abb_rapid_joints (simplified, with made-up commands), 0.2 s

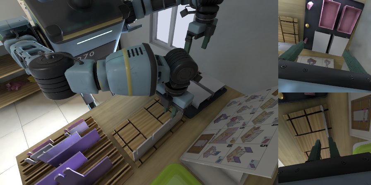R joints 129 -1 -96 59 -81 88 -31, 590 30 894, 0 0 -100, 100 0 0, 22. L joints 143 55 -94 104 -75 100 -136, 495 293 999, 0 -1 -100, 10 99 -1, 110. Torso joints 336. Base. Camera 746 -237 1322, -53 43 -73, 66 75 -4
T_ROB_R: MoveAbsJ [128.7,-0.6,-95.6,58.9,-81.1,88.5,-31.0], v10, fine, tool0;
T_ROB_R: g_MoveTo 22.0;
T_ROB_L: MoveAbsJ [143.0,54.5,-93.6,103.6,-74.6,100.1,-135.7], v10, fine, tool0;
T_ROB_L: g_MoveTo 110.0;
Set_torso [335.9];
Set_base [0.0,0.0,0.0];

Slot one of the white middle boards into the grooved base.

T_ROB_R: MoveAbsJ [129.8,10.2,-95.3,74.9,-81.1,88.1,-25.8], v400, fine, tool0;
Set_base [0.0,-0.1,0.0];
